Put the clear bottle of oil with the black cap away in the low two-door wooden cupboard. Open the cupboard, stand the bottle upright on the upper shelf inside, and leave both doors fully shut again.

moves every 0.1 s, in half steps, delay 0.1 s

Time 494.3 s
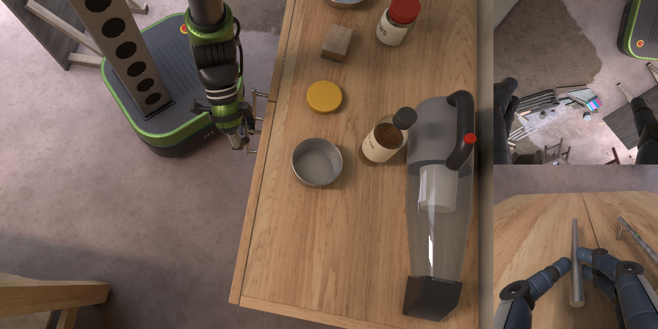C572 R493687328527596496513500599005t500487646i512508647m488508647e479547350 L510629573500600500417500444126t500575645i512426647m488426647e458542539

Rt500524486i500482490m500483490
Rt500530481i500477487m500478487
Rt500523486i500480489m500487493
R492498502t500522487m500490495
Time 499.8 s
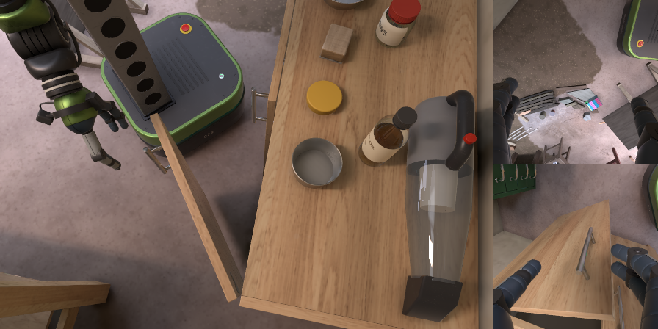C572 R428667316526594477484528595082t500450646i512549647m488549647e417535354 L510629574500600500417500444126t500575645i512426647m488426647e458542539

R538450495463462509500
R546450493463464509500
R554450494463464509500
R560450493463464509500
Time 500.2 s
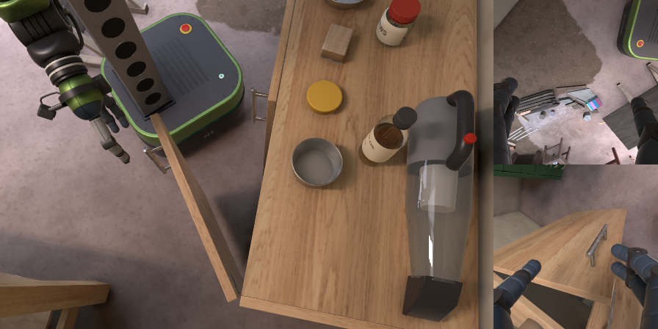C572 R434659315527589464464544582082t500450646i512549647m488549647e414532353 L510629573500600500417500444126t500575645i512426647m488426647e458542539

R564450492461464509500
R570450493461464509500
R576450494461464509500
R580450495463464509500
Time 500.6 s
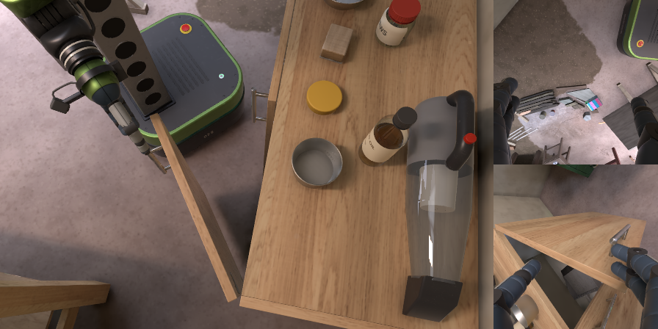C572 R444652313530582452447557563082t500450646i512549647m488549647e415530350 L510629573500600500417500444126t500575645i512426647m488426647e458542539

R585452496463464509500
R589452497463462509500
R594454500461462509500
R596456504461464509500
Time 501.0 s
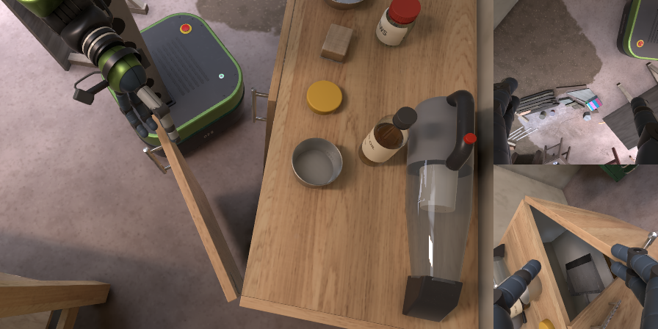C572 R457644313536574443433563539082t500450646i512549647m488549647e420528345 L510629573500600500417500444126t500575645i512426647m488426647e458542539

R601458507461464508500
R604460511463464507500
R607462514463462509500
R607464518463462509500
